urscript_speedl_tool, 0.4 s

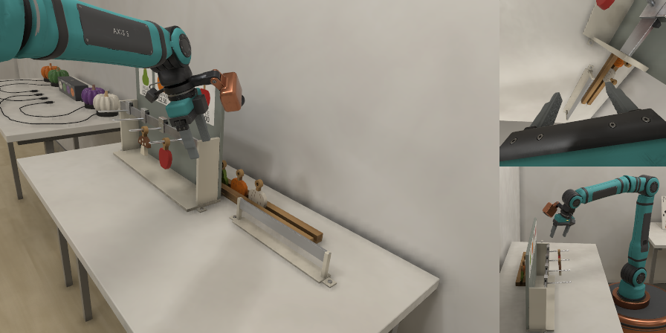R -99 288 825, 31 95 8, 17 -14 97, 82. Camera 1271, 3 38 93, 100 -7 0

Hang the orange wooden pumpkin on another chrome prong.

speedl(in_tool([-0.164, 0.027, 0.136, 0.21, 0.22, 0.60]), a=5)
rq_move(65)
